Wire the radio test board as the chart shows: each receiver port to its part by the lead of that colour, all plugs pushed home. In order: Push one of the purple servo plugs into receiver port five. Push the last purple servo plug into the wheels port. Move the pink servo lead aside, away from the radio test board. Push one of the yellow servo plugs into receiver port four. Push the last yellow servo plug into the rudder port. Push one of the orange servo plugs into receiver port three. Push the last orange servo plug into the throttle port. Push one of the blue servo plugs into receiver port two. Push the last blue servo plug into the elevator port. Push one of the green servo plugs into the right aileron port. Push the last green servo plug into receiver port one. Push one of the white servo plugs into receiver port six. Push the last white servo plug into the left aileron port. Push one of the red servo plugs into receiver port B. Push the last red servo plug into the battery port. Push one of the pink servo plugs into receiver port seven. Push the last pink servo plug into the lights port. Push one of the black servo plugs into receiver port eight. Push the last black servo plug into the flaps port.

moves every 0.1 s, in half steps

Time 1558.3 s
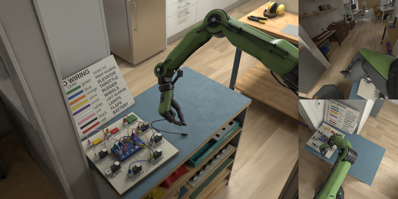C541 R524708448559573466438514423000t515538624i516556625m506545563r490543556e561622491

hold
hold
hold
hold
hold
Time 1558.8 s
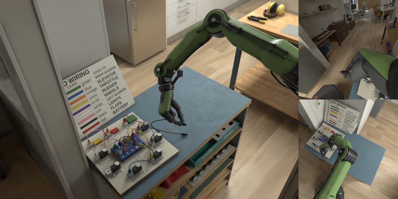C541 R524708448559573466438514423000t515538624i516556625m506545563r490543556e561622491

hold
hold
hold
R500494500
R500482500e500480500
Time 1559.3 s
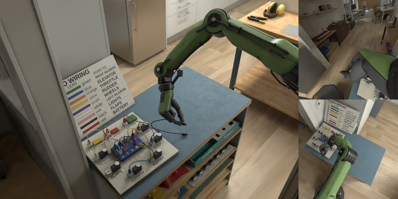C541 R524707448559573466438515423000t515538624i516556625m506545563r490543556e561622491

R502464500e500464500
R502450500e500454500
R502440500e500450498
R502440500e500450498
R502446500e500452498
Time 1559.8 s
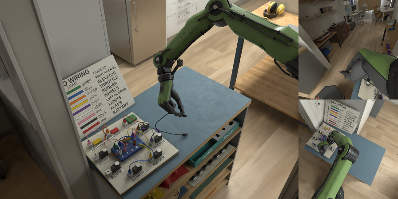C541 R524695448560573466439514422000t515538624i516556625m506545563r490543556e561610491

R502456500e500454500
R504470499e500462500
R504486499e500484500
hold
hold
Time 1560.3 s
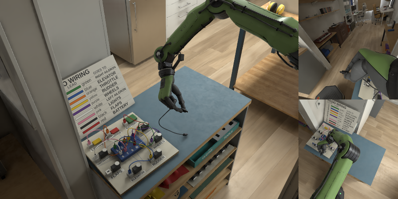C541 R524689448559573466438515423000t515538624i516556625m506545563r490543556e561603491

hold
hold
hold
hold
hold
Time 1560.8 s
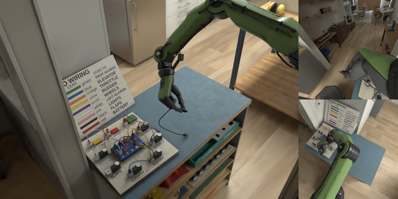C541 R524689448559573466438515423000t515538624i516556625m506545563r490543556e561603491

hold
hold
hold
R479492498499504515500
R459484498495508527500
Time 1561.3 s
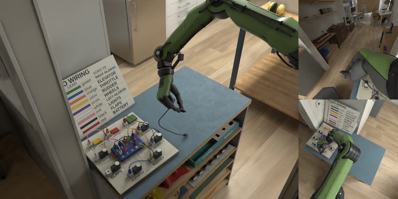C541 R521688448554576465436510424000t515538624i516556625m506545563r490543556e561603491

R447478500495510536500
R447478500495512538500
R445480500497512537500
R445482499499514537500t502509498i502490497
R445484499501514536500t502508498i502491497
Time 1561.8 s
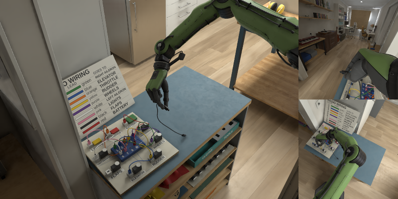C541 R506683448523588459429486431000t516538624i516556625m506545563r490543556e567604497

R447486498503516536500i502490496
R449488500505516534500i501491497
R451490499506518533500t500509497i501490497
R453494499510518533500t500508497i501491497
R455496501512520532500
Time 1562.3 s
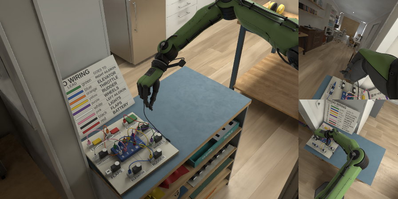C541 R492681448490593464426469440000t516538624i516556625m506545563r490543556e572608500

R462498503516522530500t500509497i501490496
R466502505518522527500
R473502507519522525500t500508498i501492497
R478504510521524522500
R484504513522526520500
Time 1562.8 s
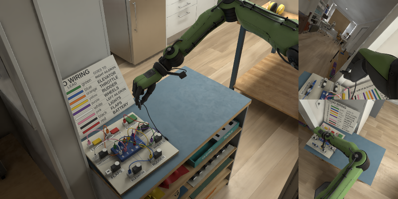C541 R483681451464592485423461450000t516537624i516556625m506545563r490543556e574611502

R489504516522526518500
R494502520521526516500
R501500524523528516500
R508498529523530514500
R512498532523530512500t500510497i501490497
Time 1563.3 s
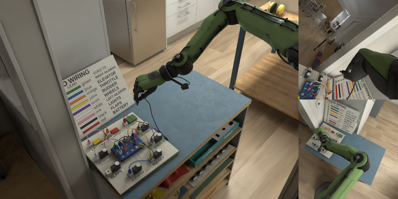C541 R482682458452586514417459462000t516537625i516556625m506545563r490543556e576614503

R517496535520530510500
R522494539520532508500t500508497i501491497
R526494542520534506500t501509497i502490496
R529494545520534506500
R532494549517536505500t501511496i502488495e516532507
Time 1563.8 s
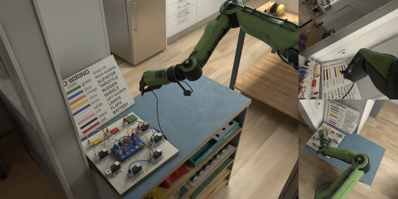C541 R488680469453579539412459478000t516537624i516556625m506545563r490543556e578618504

R534494550515536503500t500513496i502487495e531570512
R538494550513538502500t501515495i503485494e532576508
R538498550510538500500t501517494i503483493
R538498550508538500500t501519493i503481492
R538502550506538499500
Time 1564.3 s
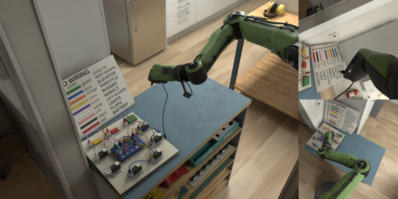C541 R499679484471574561409459506000t516538624i518555625m506545563r490543556e583632506

R538506550506540497500
R538512550503540495500
R536516550501538494500
R534520548501538494500
R533524546498538492500t504518493i501481491
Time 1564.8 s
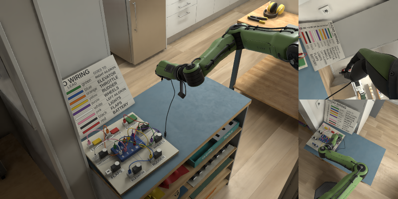C541 R508683495494574567414462533000t515539624i519555625m506545563r490543556e586644504

R533528545498538492500t504516494i500483492
R531534545498538490500t504514495i501485494
R529538545496538489500t503508497i502491497r500501499
R529544543496538489500t501508497i501492497
R531546543496536489500
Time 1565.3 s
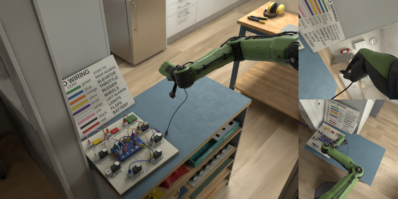C541 R518694507526575561429472565000t517538624i516556625m506545563r490544555e587655499

R533550545497534486500
R533550545497534484500
R535552544497534484500
R539554543497536482500t501510497i502489496
R543556543497534482500t501512496i502487495
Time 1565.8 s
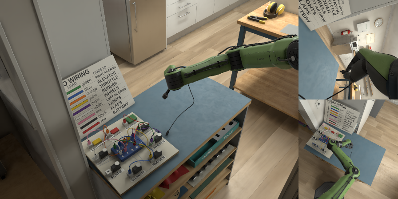C541 R528707518553571546449484585000t517538624i516556625m506545563r490544555e586664494

R544552538497530484500t501514495i503485494
R529532525498520490500t500512496i502488495
R512512510499508496500t501514495i503486494
Rt500508497i501492497
Rt500508498
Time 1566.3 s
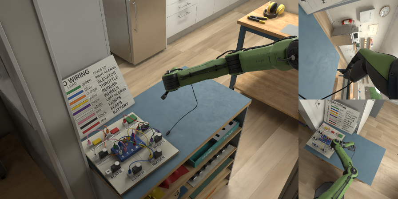C541 R534713522563568538459488590000t516538624i517556625m506545563r490544555e585667491

hold
hold
R500498500
hold
hold
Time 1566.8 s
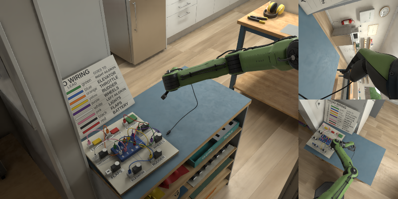C541 R533713522563568538459487590000t516537625i516556625m506545563r490544555e585667491

hold
hold
hold
R516514511499508494500
R532528520500516490500
R541538523499520486500
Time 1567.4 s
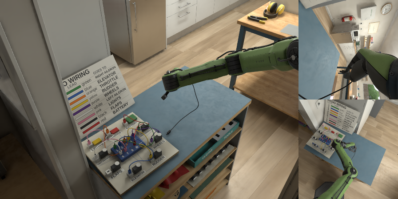C541 R537716524567566534463489592000t516537625i516556625m506545563r490544555e585668490

R539536521497520486500
R536530515498518488500
R531522512498514490500
R520512506499508494500
hold
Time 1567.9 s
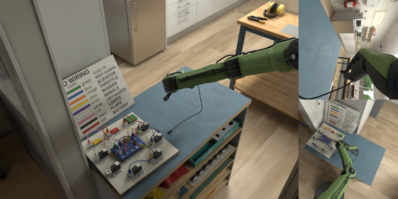C541 R545722527577559523476494597000t516537625i516556625m506545563r490544555e584670487

hold
R500500498
hold
hold
hold
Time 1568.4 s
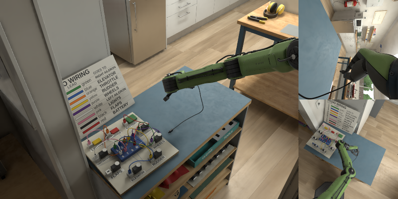C541 R545722527577559523476494597000t516537625i516556625m506545563r490544555e584670487

R502500498
hold
hold
hold
hold
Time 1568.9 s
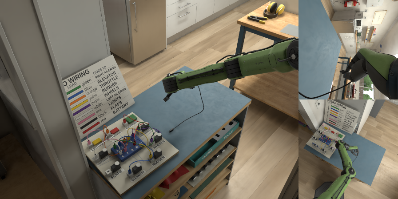C541 R546723527577559523476494597000t516537625i516556625m506545563r490544555e584670487

hold
hold
hold
hold
B502500504
B507500515
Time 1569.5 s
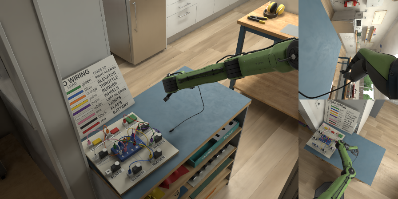C541 R546723527577559523476494597000t516537625i516556625m506545563r490544555e584670487

B514500530
B521501546
R493500493 B527501559
B531502568
B534502573
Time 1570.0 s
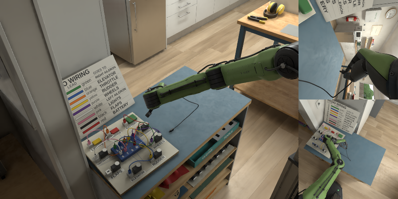C541 R515723502572559536460494591000t516537625i516556625m506545563r490544555e560670469

R502498498 B534502574
B533502571
B529502565
R502498500 B525501554
B518501539
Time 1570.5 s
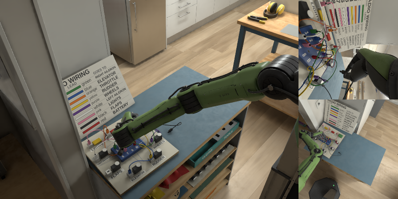C541 R482723461562559551440494580000t516537625i516556625m506545563r490544555e531670438

R503498506t499510496i501491497 B511501523
Rt499509497i501492498
R503500507t500509497
hold
hold
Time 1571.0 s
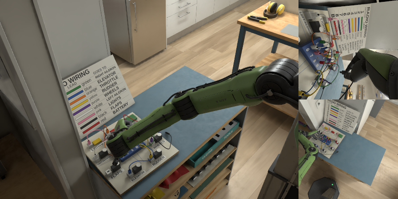C541 R475722451559559555436494576000t515538624i516556626m506545563r490544555e527670432

hold
B500500500
hold
hold
hold
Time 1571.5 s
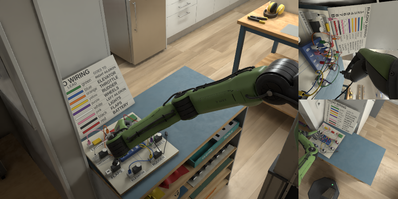C541 R475722451559559555436494576000t515538624i516556626m506545563r490544555e527670432

hold
hold
hold
hold
hold
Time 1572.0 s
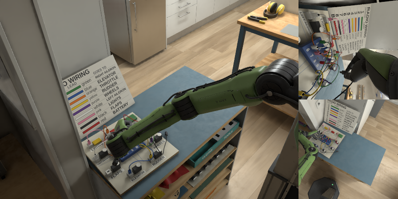C541 R475723451559559555436494576000t515538624i516556626m506545563r490544555e527670432

hold
hold
hold
hold
hold
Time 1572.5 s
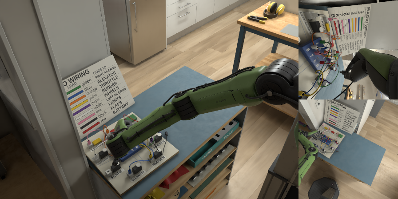C541 R475723451559559555436494576000t515538624i516556626m506545563r490544555e527670432

hold
hold
hold
hold
hold
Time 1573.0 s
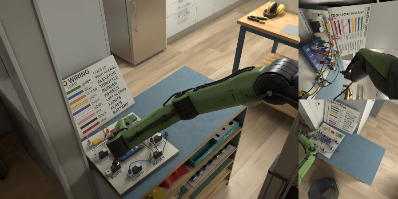C541 R475723451559559555436494576000t515538624i516556626m506545563r490544555e527670432

hold
Rt502507498i502490497
hold
hold
hold
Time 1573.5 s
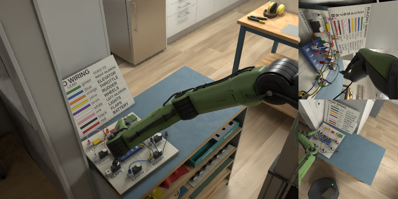C541 R475723451559559555436494576000t516537624i517556626m506545563r490544555e527670432

hold
hold
hold
hold
hold
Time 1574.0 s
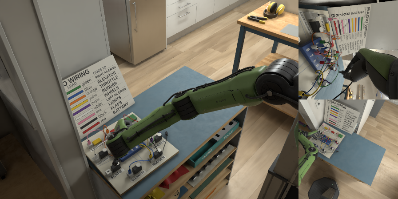C541 R475723451559559555436494576000t516537624i517556626m506545563r490544555e527670432

hold
hold
hold
hold
hold
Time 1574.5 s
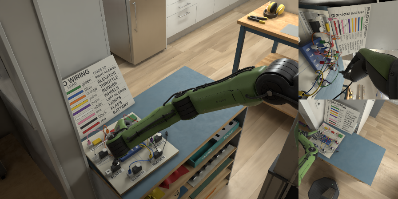C541 R475723451559559555436494576000t516537624i517556626m506545563r490544555e527670432

hold
hold
hold
hold
hold
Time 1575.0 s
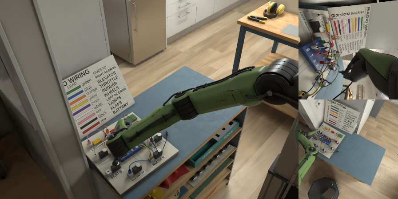C541 R475723451559559555436494576000t516537624i517556626m506545563r490544555e527670432

hold
R487488498497500496500
R475476497495502495500
R469470496493502495500
R473474495493500495500
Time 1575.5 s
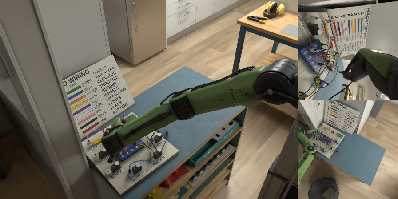C541 R471719450561559552436498577000t516537624i517556626m506545563r490544555e524668430

R483484497
R494492499498500498500
hold
hold
hold
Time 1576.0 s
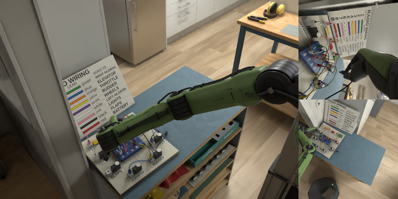C541 R469717450562559551436501577000t516537624i517556626m506545563r490544555e522667428

hold
hold
R502504500
R502516500e500516500
R502534500e500532500
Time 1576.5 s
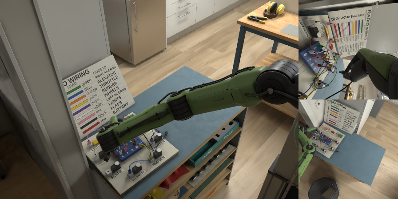C541 R469718450562559551436501577000t516537624i517556626m506545563r490544555e523668428

R500548500e500544500
R498554500e502548498
R498554498e500550498
R500550498e500548500
R500546498e500546500
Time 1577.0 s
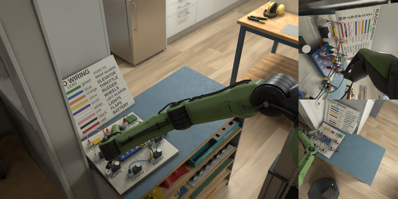C541 R469730450562560551436501577000t516537624i517556626m506545563r490544555e523680428

R500546500e500546500
R498544500e500546500
R500536498e498542502
R500520498e498528502
hold
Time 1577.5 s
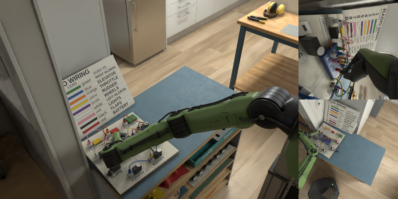C541 R469741450562559551436501577000t516537624i517556626m506545563r490544555e523691428

hold
hold
hold
hold
hold
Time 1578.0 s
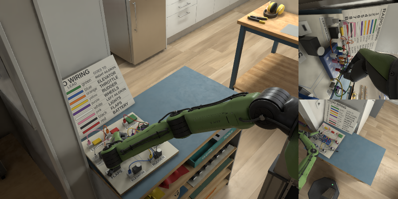C541 R469741450562559551436501577000t516537624i517556626m506545563r490544555e522691428

hold
hold
hold
hold
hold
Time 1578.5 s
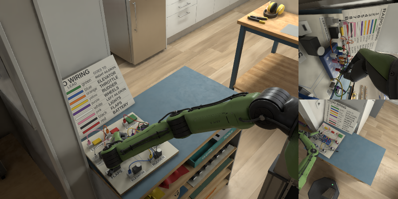C541 R469741450562559551436501577000t516537624i517556626m506545563r490544555e522691428

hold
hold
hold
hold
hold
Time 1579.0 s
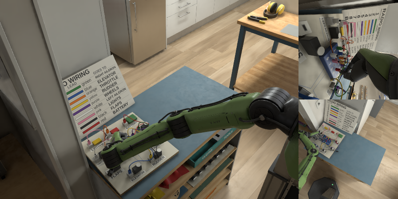C541 R469741450562559551436501577000t516537624i517556626m506545563r490544555e522691428

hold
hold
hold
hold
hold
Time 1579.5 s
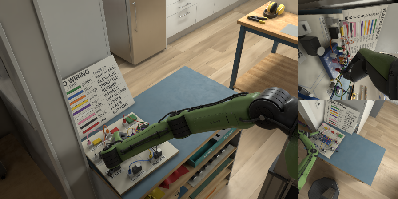C541 R469741450562559551436501577000t516537624i517556626m506545563r490544555e522691428

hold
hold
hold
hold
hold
